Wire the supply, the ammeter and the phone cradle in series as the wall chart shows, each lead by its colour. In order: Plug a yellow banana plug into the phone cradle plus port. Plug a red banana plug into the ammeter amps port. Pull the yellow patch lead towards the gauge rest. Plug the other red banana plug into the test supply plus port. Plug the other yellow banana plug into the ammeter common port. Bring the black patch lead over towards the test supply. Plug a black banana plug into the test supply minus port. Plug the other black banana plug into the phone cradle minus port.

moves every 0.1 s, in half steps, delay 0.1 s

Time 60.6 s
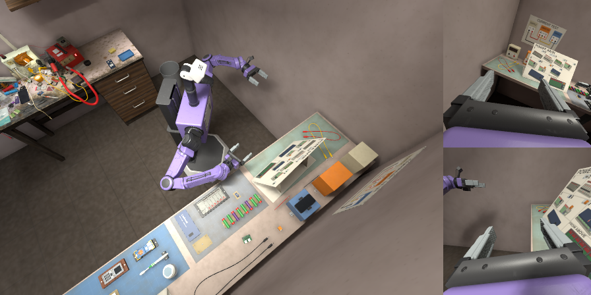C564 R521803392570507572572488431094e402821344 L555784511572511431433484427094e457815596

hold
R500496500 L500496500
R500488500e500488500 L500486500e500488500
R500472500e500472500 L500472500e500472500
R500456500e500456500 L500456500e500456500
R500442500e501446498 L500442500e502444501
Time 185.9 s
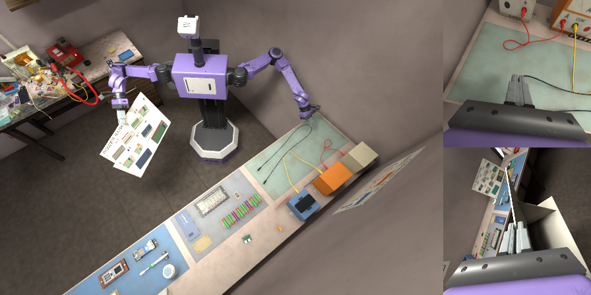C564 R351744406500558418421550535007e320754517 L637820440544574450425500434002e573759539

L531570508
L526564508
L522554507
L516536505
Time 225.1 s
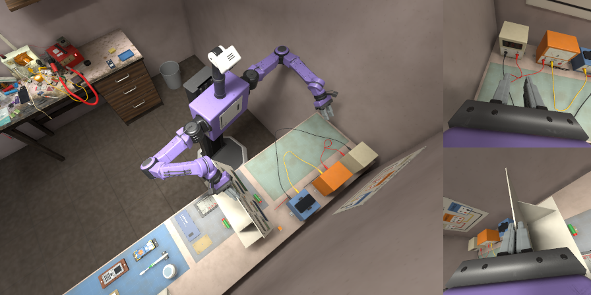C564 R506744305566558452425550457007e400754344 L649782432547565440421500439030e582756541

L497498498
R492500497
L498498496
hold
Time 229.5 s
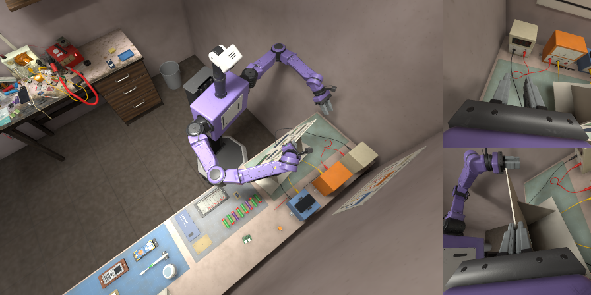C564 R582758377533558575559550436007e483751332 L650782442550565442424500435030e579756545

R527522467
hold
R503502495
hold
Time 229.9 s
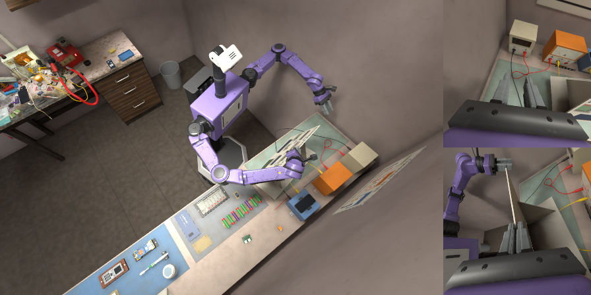C564 R587762372533558574558550436007e487751334 L650782442550565442424500435030e579756545

hold
hold
R500512500502504501500
R500526500502508501500
R498538499502510501500
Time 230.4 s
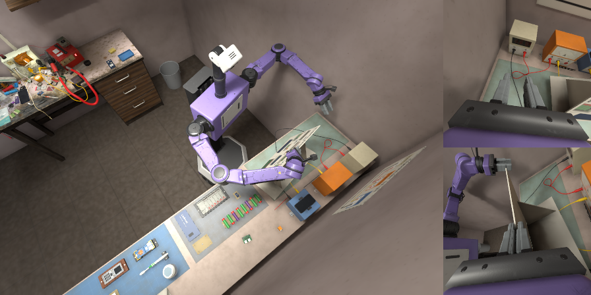C564 R587762372534558574558550435007e487752334 L650782442550565442424500435030e579756545

R498540499501510503500
R498538499
R501534498499502502500
R504526493
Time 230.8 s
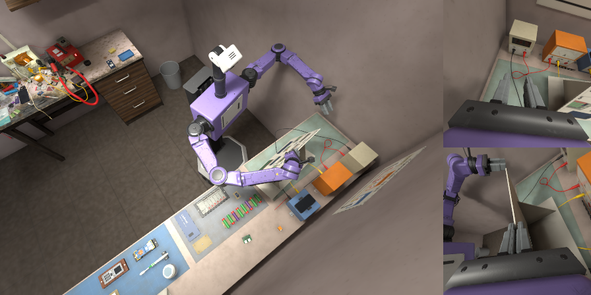C564 R587769372537558573554550432007e485755333 L650782442550565442424500435030e579756545

R509518487500496500500
R513514484500496500500
R515516484498496499500
R515514484498496499500
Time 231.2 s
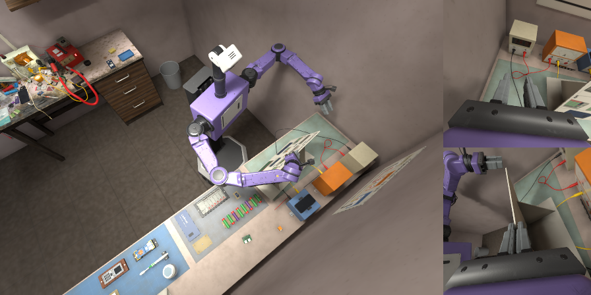C564 R588772370536558573555550433007e486756333 L650782442550565442424500435030e579756545

R515514484498496499500
R511512491
hold
hold
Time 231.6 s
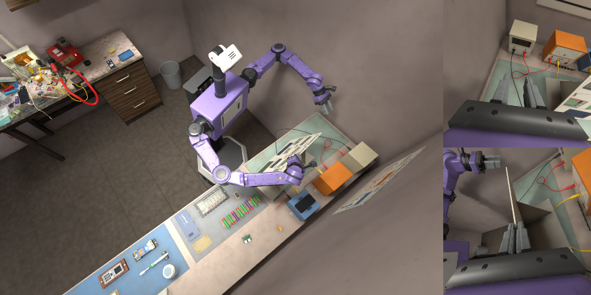C564 R591774368535558574557550434007e489756335 L650782442550565442424500435030e579756545

hold
R502506501498500499540
R502506501498500499540
R502504501498500499538
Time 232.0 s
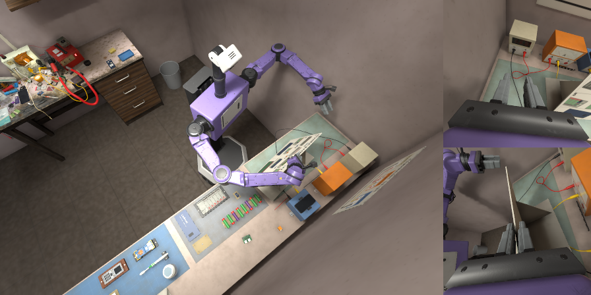C564 R591774368535558573557549434028e489756335 L650782442550565442424500435030e579756545

hold
hold
hold
hold
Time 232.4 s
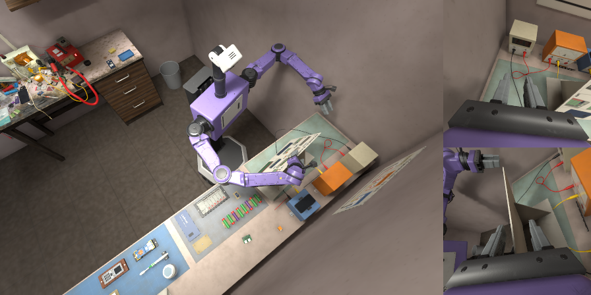C564 R591774368535558573557548434050e489756335 L650782442550565442424500435030e579756545

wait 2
R506480492
R513458484
R517432478
R510420478500502500500
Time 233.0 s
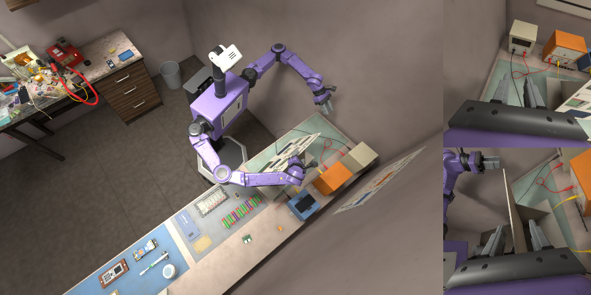C564 R591773367535558573557548434050e490755336 L650782442550565442424500435030e579756545

R475420491500508500500
R436428506500514500500
R396442523500518500500
R374452532500520500500
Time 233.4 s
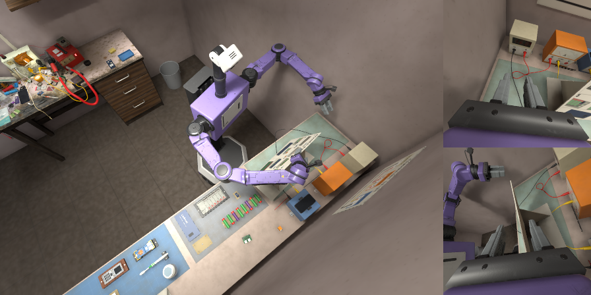C564 R590760365538559572555548432050e488749335 L650782442550565442424500435030e579756545

R365460538500520500500
R365464540502520501500
R370466541502520501500
R374468539502520501500e376504488
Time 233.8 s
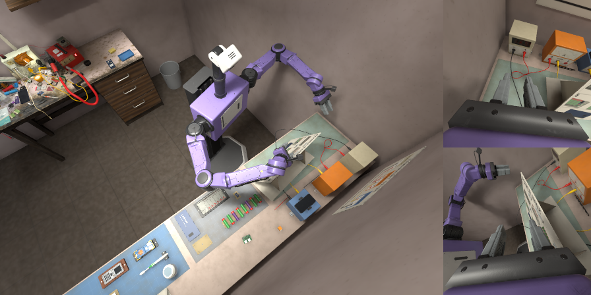C564 R573753369545559567548548426050e467750326 L650782442550565442424500435030e579756545

R393474532500516500500e400504496
R417480524500512500500
R451490516
R477494509
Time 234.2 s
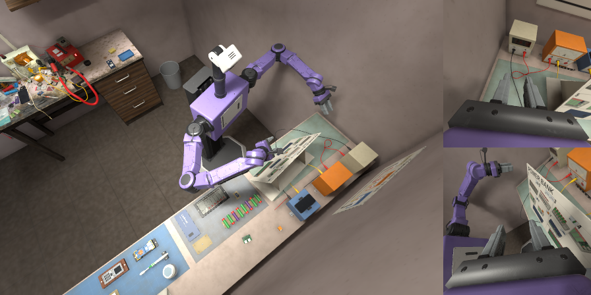C564 R554748375552558562539548422050e449751325 L650782442550565442424500435030e579756545

hold
hold
hold
hold
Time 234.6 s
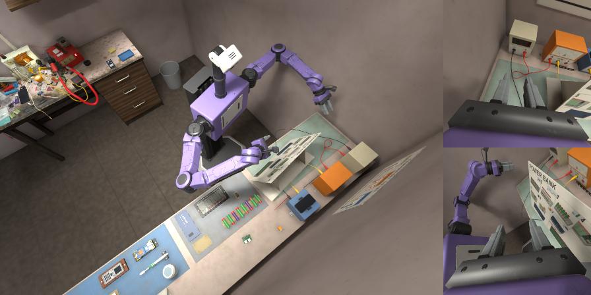C564 R549747376553558561538548421050e446751325 L650782442550565442424500435030e579756545

hold
hold
hold
hold
